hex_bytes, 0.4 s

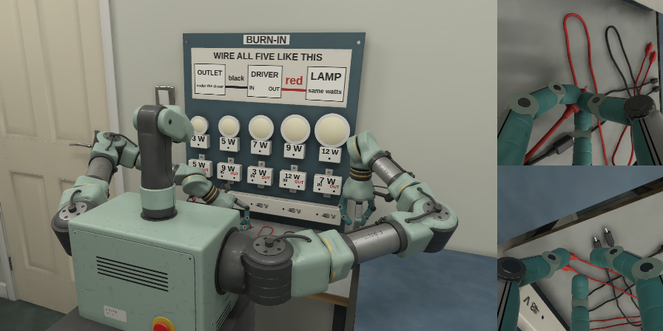R 328 450 959, 5 99 11, -95 8 -29, 24, tips 0 -20 147, 17 10 147, -17 10 147. L 4 530 1103, 73 68 11, 66 -73 15, 3, tips 0 5 141, 11 -2 144, -12 -3 145. Base. Camera 583, 1 28 96, 100 -2 0

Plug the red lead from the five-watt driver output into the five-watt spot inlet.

8028057FC800800800D518008008008008008008008008007B0A173FA63693B327FAD8008158087F47F17F180F7F17F3800800800
